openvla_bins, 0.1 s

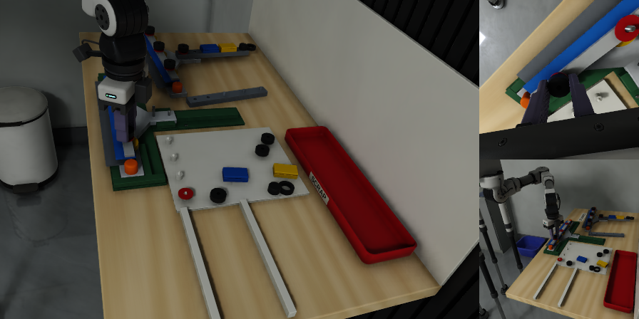R -214 -56 776, -14 76 63, 17 -61 77, 27. Base. Camera 536, 15 -76 -64

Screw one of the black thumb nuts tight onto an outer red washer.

128 128 128 125 142 139 90 128 128 128
